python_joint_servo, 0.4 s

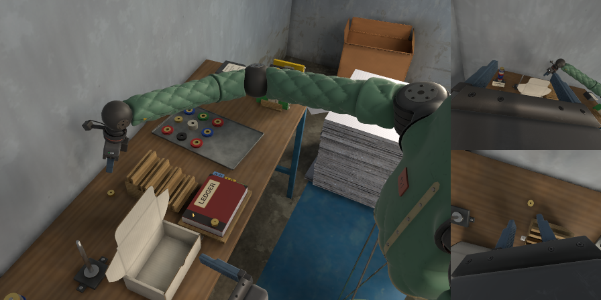R joints 73 38 -69 80 -115 84 31, 982 -266 183, 29 1 -96, 12 -99 2, 44. L joints 27 29 17 142 -122 78 13, 630 323 506, 88 -48 -7, -47 -88 12, 110. Torso joints 722. Base. Camera 543 626 1116, 5 -72 -69, -100 -6 -1
right.servo_j([1.274, 0.668, -1.203, 1.401, -2.006, 1.459, 0.545])
right.gripper.move(0.044)
left.servo_j([0.466, 0.506, 0.295, 2.473, -2.135, 1.366, 0.229])
left.gripper.move(0.110)
torso.move(0.722)
base.move(0.000, 0.000, 0.000)

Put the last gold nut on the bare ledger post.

right.servo_j([1.272, 0.595, -1.247, 1.207, -1.918, 1.474, 0.173])
left.servo_j([0.466, 0.506, 0.296, 2.473, -2.134, 1.366, 0.229])
